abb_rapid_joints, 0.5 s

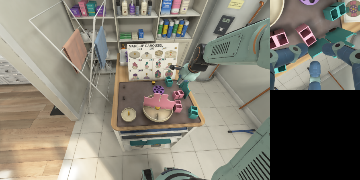R joints 12 5 115 3 29 35, 487 -100 1088, 41 -8 -91, 59 -74 33, 26, tips 0 -21 146, 18 11 146, -18 11 147. Torso joints 286. Base. Camera 49 206 1533, 64 -4 -76, -6 -100 0
MoveAbsJ [11.8,4.8,114.6,3.2,28.9,35.0], vmax, fine, tool0;
g_MoveTo 25.6;
Set_thumb [0.0,-20.8,146.2];
Set_index [17.8,10.6,146.4];
Set_middle [-18.1,10.5,146.5];
Set_torso [285.7];
Set_base [0.0,0.0,0.0];

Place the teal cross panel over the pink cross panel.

MoveAbsJ [21.7,16.9,99.3,17.5,35.2,53.0], vmax, fine, tool0;
g_MoveTo 29.9;
Set_thumb [0.0,-23.0,146.2];
Set_index [19.4,11.5,146.4];
Set_middle [-20.3,11.6,146.5];
